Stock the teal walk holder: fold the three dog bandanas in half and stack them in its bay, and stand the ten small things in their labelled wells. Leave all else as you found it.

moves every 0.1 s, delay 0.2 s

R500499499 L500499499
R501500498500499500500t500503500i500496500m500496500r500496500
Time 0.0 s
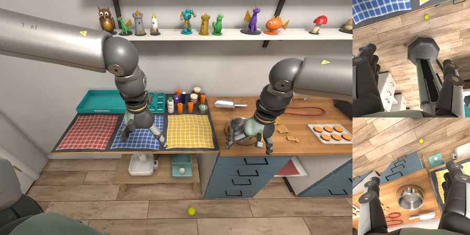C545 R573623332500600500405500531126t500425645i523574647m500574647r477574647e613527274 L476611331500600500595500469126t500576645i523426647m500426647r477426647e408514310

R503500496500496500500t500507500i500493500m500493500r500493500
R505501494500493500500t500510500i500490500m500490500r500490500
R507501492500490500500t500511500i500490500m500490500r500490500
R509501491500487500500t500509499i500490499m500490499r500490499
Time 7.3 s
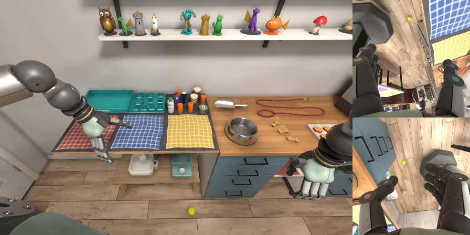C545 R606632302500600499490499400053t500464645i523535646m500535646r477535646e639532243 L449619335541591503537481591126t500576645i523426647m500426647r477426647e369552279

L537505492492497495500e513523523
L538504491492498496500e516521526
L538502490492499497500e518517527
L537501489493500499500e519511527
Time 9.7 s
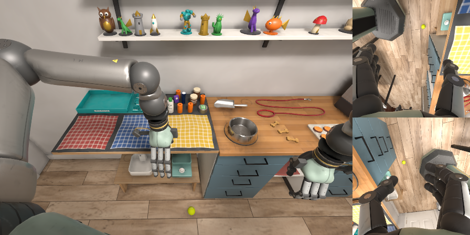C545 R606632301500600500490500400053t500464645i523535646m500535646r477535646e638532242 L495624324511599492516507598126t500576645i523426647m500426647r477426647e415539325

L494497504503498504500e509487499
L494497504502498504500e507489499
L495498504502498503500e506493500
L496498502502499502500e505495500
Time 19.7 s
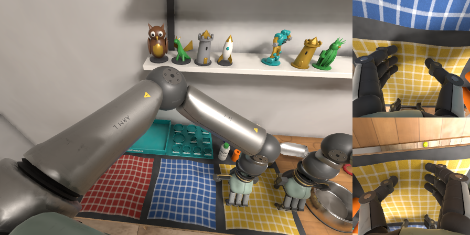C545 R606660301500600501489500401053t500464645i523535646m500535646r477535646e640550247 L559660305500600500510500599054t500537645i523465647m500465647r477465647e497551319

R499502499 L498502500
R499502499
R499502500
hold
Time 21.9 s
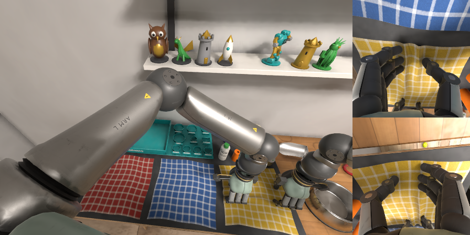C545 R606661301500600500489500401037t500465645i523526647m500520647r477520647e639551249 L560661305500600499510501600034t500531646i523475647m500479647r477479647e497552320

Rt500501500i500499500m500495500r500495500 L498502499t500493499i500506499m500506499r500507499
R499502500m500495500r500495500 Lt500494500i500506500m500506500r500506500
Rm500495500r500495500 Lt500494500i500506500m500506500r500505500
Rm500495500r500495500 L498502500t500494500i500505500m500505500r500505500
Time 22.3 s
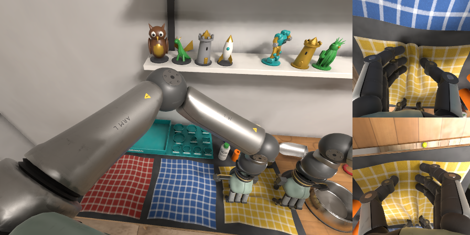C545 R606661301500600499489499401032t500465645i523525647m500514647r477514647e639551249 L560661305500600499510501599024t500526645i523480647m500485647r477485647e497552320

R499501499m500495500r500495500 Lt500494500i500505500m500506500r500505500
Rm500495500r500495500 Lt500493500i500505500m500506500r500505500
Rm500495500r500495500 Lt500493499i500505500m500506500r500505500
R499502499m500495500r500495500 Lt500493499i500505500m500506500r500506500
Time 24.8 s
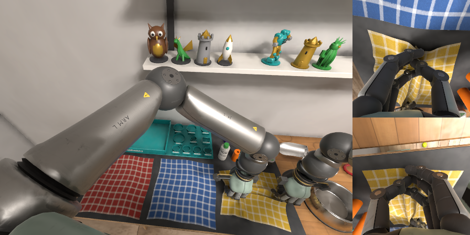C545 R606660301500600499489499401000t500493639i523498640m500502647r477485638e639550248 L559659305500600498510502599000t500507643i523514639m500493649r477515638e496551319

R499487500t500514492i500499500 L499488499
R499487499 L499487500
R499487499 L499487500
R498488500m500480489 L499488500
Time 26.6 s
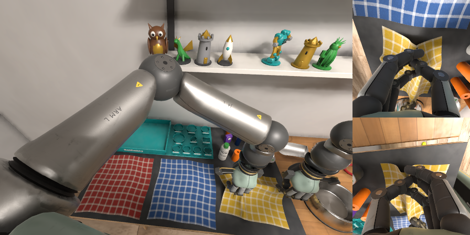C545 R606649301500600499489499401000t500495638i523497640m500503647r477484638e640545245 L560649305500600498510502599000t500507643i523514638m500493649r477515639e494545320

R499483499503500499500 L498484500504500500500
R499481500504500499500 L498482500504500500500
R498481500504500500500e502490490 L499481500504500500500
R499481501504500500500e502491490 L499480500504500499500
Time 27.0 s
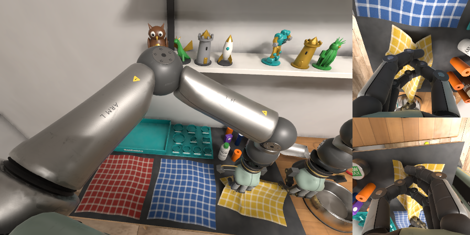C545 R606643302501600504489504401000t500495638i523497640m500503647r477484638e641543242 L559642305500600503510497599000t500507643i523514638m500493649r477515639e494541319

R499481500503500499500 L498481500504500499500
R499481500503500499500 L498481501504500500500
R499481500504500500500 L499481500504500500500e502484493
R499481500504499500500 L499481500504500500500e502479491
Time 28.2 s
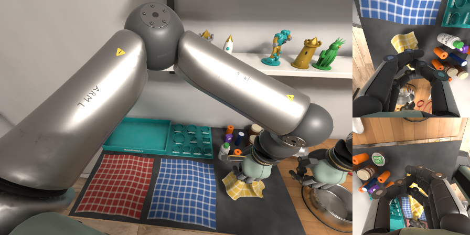C545 R606624303502598517490517402000t500493640i523500643m500504648r477491642e643537231 L559624306501599516510484598000t500506643i523514638m500493649r477515639e494523313

Rt500502501
Rt500504500
Rt500505500
Rt500505500
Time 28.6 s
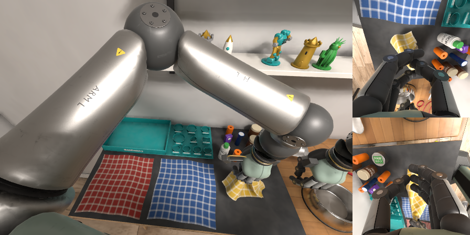C545 R606624303502598517490517402000t500489645i523504646m500505647r477504647e643537231 L559624306501599516510484598000t500506643i523514638m500493649r477515639e494523313

Rt500512494i500494497m500492496r500494497
Rt500507496i500496498m500494497r500496498
Rt500502499i500499500m500496499r500499500
Rr500502501
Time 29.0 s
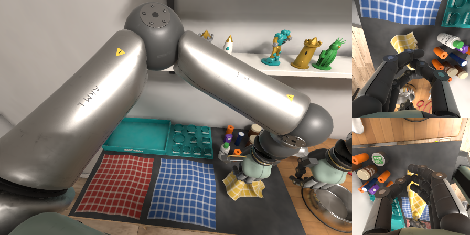C545 R606624303502599517490517402000t500493644i523502645m500506647r477501646e643537231 L559624306501599516510484598000t500506643i523514638m500493649r477515639e494523313

Rt500500499
Rt500501499m500496498
hold
Ri500501500
R499500499t500492501i500511502m500507501r500510502
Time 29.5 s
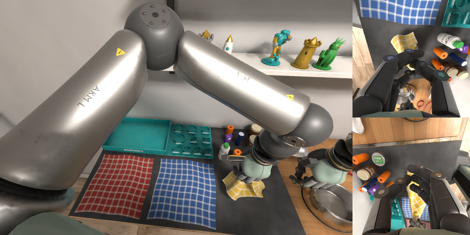C545 R606624303502599517490517402000t500492644i523502646m500506648r477502646e643537231 L559624306501599516510484598000t500506643i523514638m500493649r477515639e494523313

R499501499t500473502i500526503m500524502r500526503
R499502499499500500500t500459501i500540502m500536501r500539502
R500503499498500500500t500464500i500539499m500538498r500539499
R500505499498500500500t500475499
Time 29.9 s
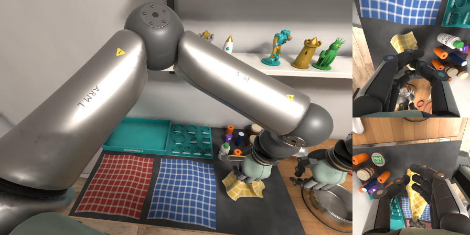C545 R606625303502599517490517402010t500485645i523511648m500513648r477511648e643538231 L559624306501599516510484598000t500506643i523514638m500493649r477515639e494523313

R500506499498500500500i500514498r500515498
R500506499497500500500t500493499
R500506498497500500500t500497499m500502500
R500506498498500500500
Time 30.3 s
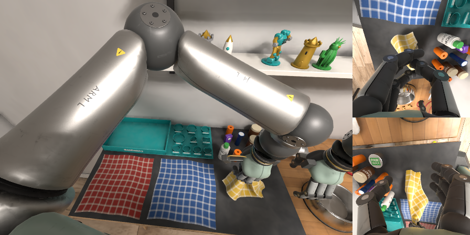C545 R607627303501599515490515402077t500452646i523547647m500547647r477546648e643538233 L559624306501599516510484598000t500506643i523514638m500493649r477515639e494523313

R499506499498500500500
R500506499498500500500
R500506498497500500500
R500506498497500500500
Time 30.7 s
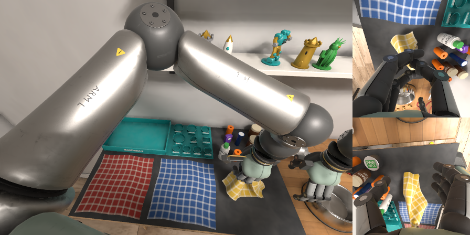C545 R607630302501599510490510401085t500448645i523550647m500551647r477550647e642539235 L559624306501599516510484598000t500506643i523514638m500493649r477515639e494523313

R500506499498500500500
R500506499498500500500
R500506499498500500500
R500506499498500500500
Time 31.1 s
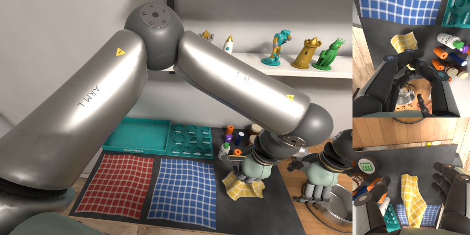C545 R608634302501600506490506401085t500448645i523550647m500551647r477550647e642540237 L559624306501599516510484598000t500506643i523514638m500493649r477515639e494523313

R500506499498500500500
R500505499498500500500
R499505499498500500500
R499503499498500500500
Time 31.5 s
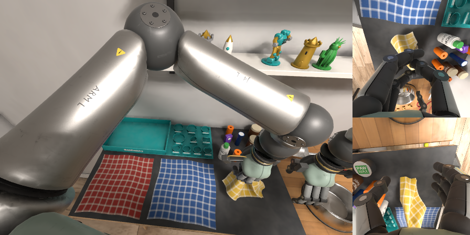C545 R609637302501600503490503401085t500448645i523550647m500551647r477550647e641541239 L559624306501599516510484598000t500506643i523514638m500493649r477515639e494523313

R499502499
hold
hold
hold
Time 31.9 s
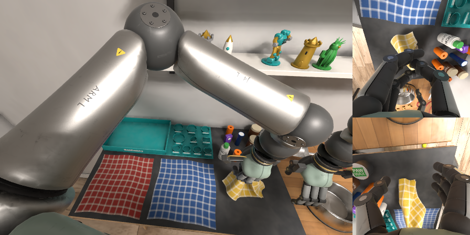C545 R609639301500600500490500400085t500448645i523550647m500551647r477550647e641541241 L559624306501599516510484598000t500506643i523514638m500493649r477515639e494523313

hold
L498497499
L498494499
L499490500
L499488499
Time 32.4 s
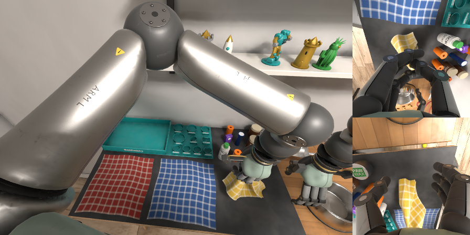C545 R609639301500600500490500401085t500448645i523550647m500551647r477550647e641541241 L559623306501599516510484598000t500506643i523514638m500493649r477515639e494523313

L499486499
R499499499 L498484500
L498483500e497485493
L498483499e498480489
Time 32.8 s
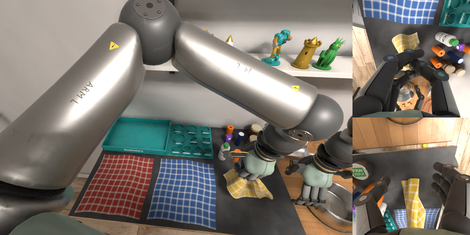C545 R609639301500600500490500401085t500448645i523550647m500551647r477550647e641541241 L560618306501599516510484598000t500506643i523514638m500493649r477515639e493520312

L499483499501500500500e498484491
L499483499e498490494
L499483499e497492496
L499484500e497493497
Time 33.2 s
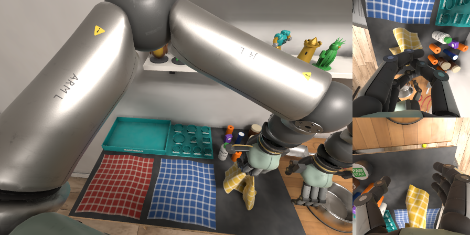C545 R609639301500600500490500401085t500448645i523550647m500551647r477550647e641541241 L560611306501599517510483598000t500506643i523514638m500493649r477515639e491513309

L498484500e497493496
L498483499
L499483499
L499484499e498488492
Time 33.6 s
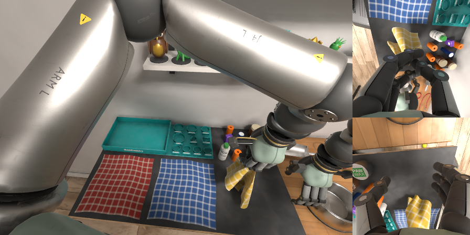C545 R609639301500600500490500401085t500448645i523550647m500551647r477550647e641541241 L559604306501599517510483598000t500506643i523514638m500493649r477515639e490509307

L499485499e497486490
L498487499e498488491
L498490500e498493494
L498493500
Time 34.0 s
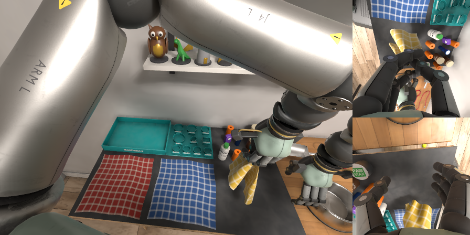C545 R609639301500600500490500401085t500448645i523550647m500551647r477550647e641541241 L560597306501599517510483598000t500506643i523514638m500493649r477515639e488504304

hold
L499499499501500499500
hold
hold
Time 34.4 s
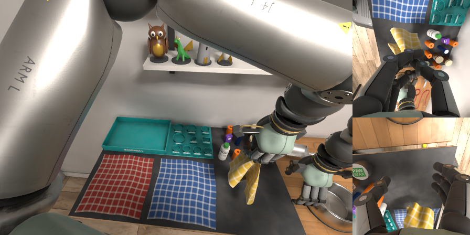C545 R609639301500600500490500401085t500448645i523550647m500551647r477550647e641541241 L560595306501599517510483598000t500506643i523514638m500493649r477515639e487502302

hold
hold
hold
hold
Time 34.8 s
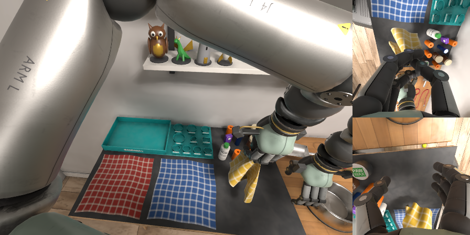C545 R609639301500600500490500401085t500448645i523550647m500551647r477550647e641541241 L560595306502598518510482598000t500506643i523514638m500493649r477515639e487502302

hold
hold
hold
hold
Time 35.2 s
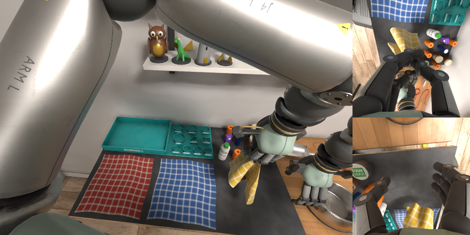C545 R609639301500600500490500401085t500448645i523550647m500551647r477550647e641541241 L560595306502598518510482598000t500506643i523514638m500493649r477515639e487502302

R498499499500500502500t500497500i500503500m500503500r500503500
R496499500500500504500t500494500i500507500m500506500r500506500
R494499500501500507500t500492500i500508500m500507500r500508500
R492499500501500509500
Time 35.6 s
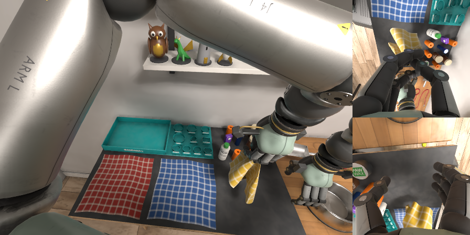C545 R609639301498600500490500401087t500447645i523551647m500552647r477552647e641541241 L560595306502598518510482598000t500506643i523514638m500493649r477515639e487502302

R491499500501500511500m500503500
R491499500502500513500e505505487
R490499500502500514500
R490499500501500513500
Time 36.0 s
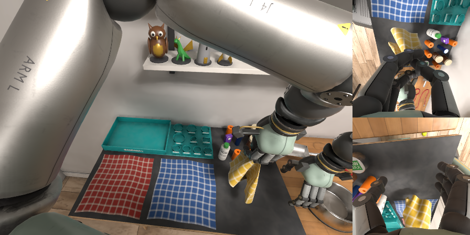C545 R606639302486599501490500400099t500441645i523558647m500558647r477558647e643544237 L560595306502598518510482598000t500506643i523514638m500493649r477515639e487502302

R490499501501500513500
R490499501502500514500 L498499500
R490500500502500513500
R490499500502500513500
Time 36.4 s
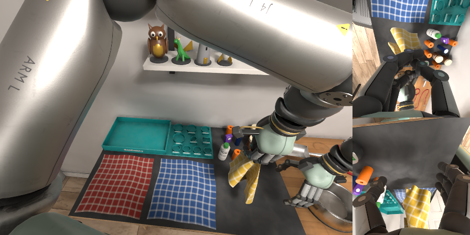C545 R601639302466594503490500400100t500440645i523558647m500558647r477558647e645547232 L560595306502598518510482598000t500506643i523514638m500493649r477515639e487502302

R489499500501500514500
R490500500501500514500
R490500500502500513500
R490500500502501513500
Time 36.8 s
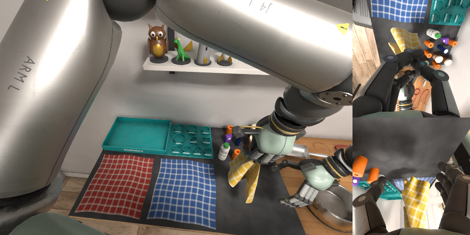C545 R596639303445584505490500400100t500440645i523558647m500558647r477558647e646551229 L560595306502598518510482598000t500506643i523514638m500493649r477515639e487502302

R490500500501500512500
R492500500501500510500
R493499500501500507500
R495499499501500505500
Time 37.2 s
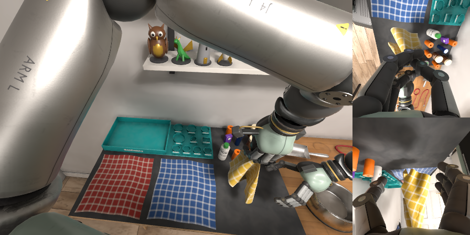C545 R592639303431572507490500400100t500440645i523558647m500558647r477558647e646555227 L559595306502598518510482598000t500506643i523514638m500493649r477515639e487502302

R497499499500500503500
hold
hold
hold
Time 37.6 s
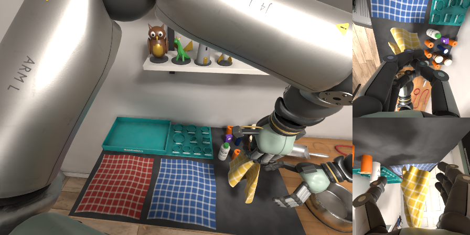C545 R591639303426567507490500400100t500440645i523558647m500558647r477558647e646557227 L559595306502598518510482598000t500506643i523514638m500493649r477515639e487502302

hold
R498499499
hold
R498500499
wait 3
R499498499t500506500i500498500m500497500r500498500 L499498499500502500500
R498498498501500501500t500509500i500494500m500494500r500495500 L499498499500504501500
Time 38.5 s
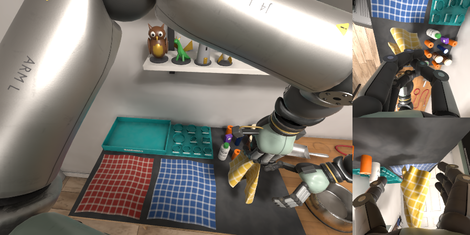C545 R591639303426567507490500400100t500440645i523558647m500558647r477558647e646557227 L560595306502598518510482598000t500506643i523514638m500493649r477515639e487502302

R498498498501500502500t500512500i500491500m500491500r500491500 L498497500500506501500
R498498497500500503500t500509500i500489500m500489500r500490500 L498497500500509502500
R498497497500500504500t500506500i500489500m500489500r500489500 L498496500500511502500
R497497497501500504500t500504500i500489500m500489500r500489500 L499495500500513502500
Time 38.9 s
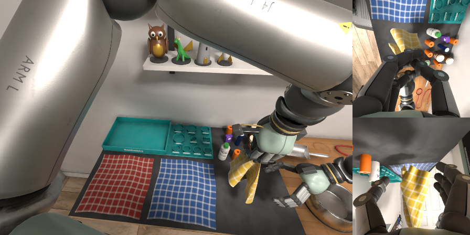C545 R591639303425566508490500400088t500447645i523553647m500553647r477554647e647557226 L560595306502598517516482597000t500506643i523514638m500493649r477515639e487501302

R497497497501500504500t500504500i500489500m500488500r500489500 L499495500500513502500
R497498497500500504500t500506500i500488500m500488500r500489500 L498496500500513502500
R498498497500500503500t500508500i500495500m500495500r500490500 L498496500501514502500
R497497497501500503500t500509500i500495500m500495500r500495500 L499495501501513502500
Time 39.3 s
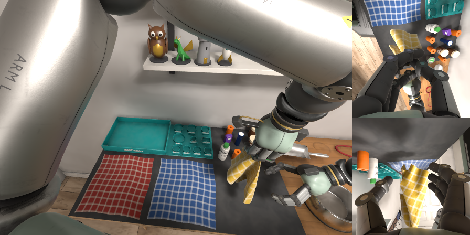C545 R590638302422562508490500400071t500452645i523542647m500542647r477543647e647558225 L560593307502599517532483593000t500506643i523514638m500493649r477515639e486500300

R497497497501501504500t500509500i500497500r500496500 L499495500500513503500
R497497497500501504500t500503499i500497499r500497499 L498496500500513503500
R498498497500500504500t500513497i500491498m500491498r500491498 L498496500500513502500
R497498498501500504500t500502500i500499500m500499500r500499500 L499495500500513502500
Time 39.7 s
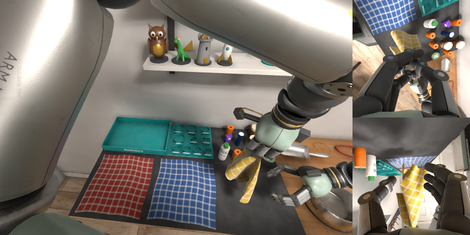C545 R589637301418556509490500401054t500461645i523533647m500533647r477533647e647559223 L560591307502598517553485583000t500506643i523514638m500493649r477515639e486498299

R497497497501500504500t500503500i500499500m500499500r500499500 L499495500500513502500
R497497496500500504500t500499501i500503501m500504501r500504501 L499496500500513502500e501495492
R497498497500500504500m500502500r500502500 L498496500501513502500e501495492
R497498497501500503500r500502500 L498495500501513502500e502496494
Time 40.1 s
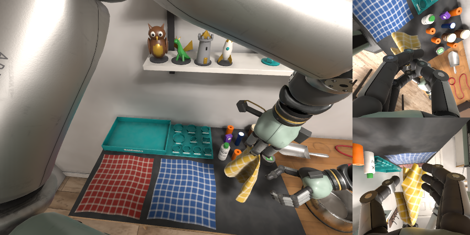C545 R588637300415551509490500401044t500467644i523529646m500529646r477529646e647560222 L560590308502599517569487571000t500506643i523514638m500493649r477515639e486496297

R497497497501500503500 L498495500500513503500
R497497497500500504500 L499496501500514503500t500483489m500527486
R497498497500500504500 L499496501500514502500
R497498497501500504500 L498495500500513502500t500485490i500501500
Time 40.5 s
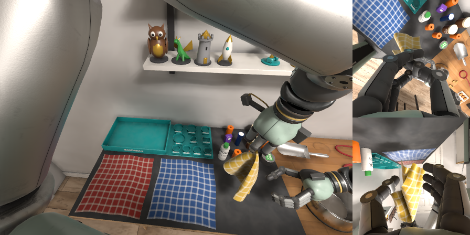C545 R588636299412546509490500401046t500467645i523531647m500531647r477531647e647561221 L560588308501598517582489556000t500498638i523514638m500490650r477515639e485494294

R497497497501500504500 L498495500500513502500t500481488
R497497497500500504500 L499495500500513502500t500480488
R497498497500500504500 L499495500500513502500i500501500
R497498497501500504500 L498496500500513502500
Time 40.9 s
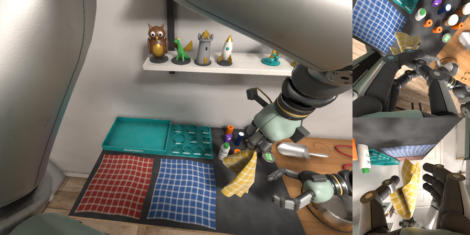C545 R587635298409541510490500401046t500467645i523531647m500531647r477531647e647562220 L560586309501599517592492537000t500498640i523514638m500487651r477515639e485492292

R498497497501500504500 L498496500500513502500
R498497497500500503500 L499495500501513502500t500482487m500533484
R497498497500500503500 L499495500501513503500
R497498496501500504500 L499496500500513503500
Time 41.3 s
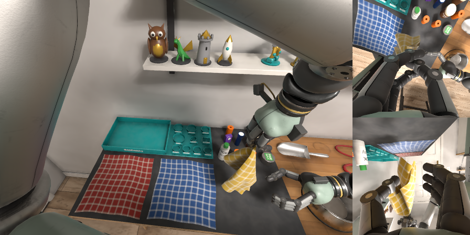C545 R586634297407535510490500401046t500467645i523531647m500531647r477531647e647564219 L560585309502599517598495518000t500496640i523515638m500485652r477515639e484491290

R497498497501500504500 L499496500500512502500
R497498498500500503500 L498496500500510501500
R497498498500500502500 L497497500500507501500
R498498498 L498498500500505501500
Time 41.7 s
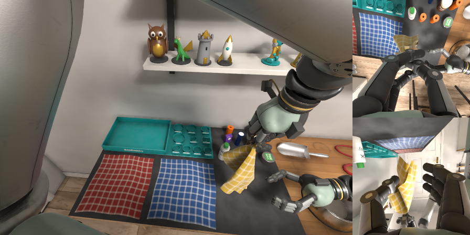C545 R585634296405530510490500401046t500467645i523531647m500531647r477531647e647565219 L560583309501598517600499499000t500495640i523515638m500485652r477515639e485489288

hold
L499499499500501500500
hold
hold
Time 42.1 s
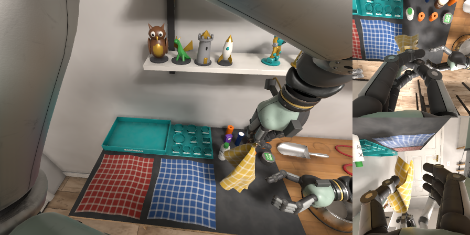C545 R585633295404528510490500401046t500467645i523531647m500531647r477531647e647565218 L560583310501599517600500491000t500496640i523515638m500485652r477515639e485489287

hold
hold
hold
L498499498
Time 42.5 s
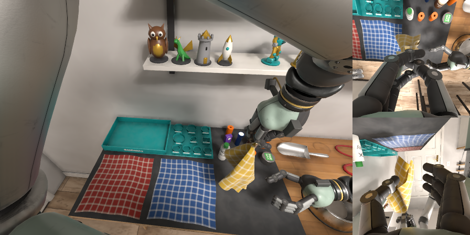C545 R585633295404528510490500401046t500467645i523531647m500531647r477531647e647565218 L560583310501599517600500490000t500495640i523515638m500485652r477515639e484489287

hold
L498499499
hold
hold
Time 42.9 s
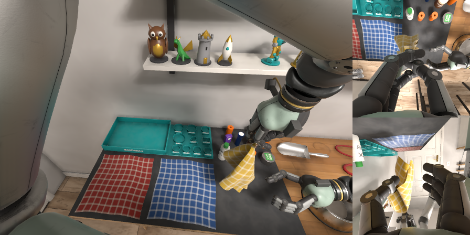C545 R585633295404528510490500401046t500467645i523531647m500531647r477531647e647565218 L560583309501599517600500490000t500494640i523515638m500484652r477515639e484489287

hold
hold
hold
hold
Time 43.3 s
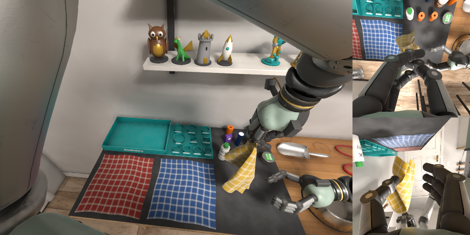C545 R585633295404528510490500401046t500467645i523531647m500531647r477531647e647565218 L560583309501599517600500490000t500495640i523515638m500485652r477515639e484489287

hold
hold
hold
hold
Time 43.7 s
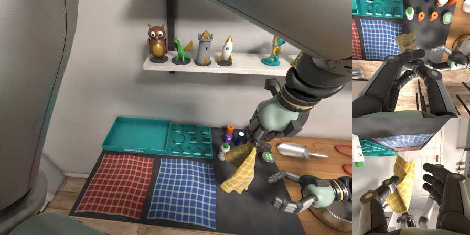C545 R585633295404528510490500401046t500467645i523531647m500531647r477531647e647565218 L560583309501599517600500490000t500495640i523515638m500484652r477515639e484489287

hold
hold
hold
hold
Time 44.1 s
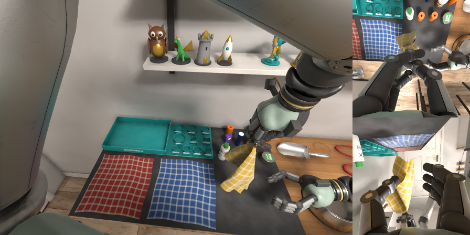C545 R585633295404528510490500401046t500467645i523531647m500531647r477531647e647565218 L560583309501599517600500490000t500494640i523515638m500484652r477515639e484489287

hold
hold
hold
hold
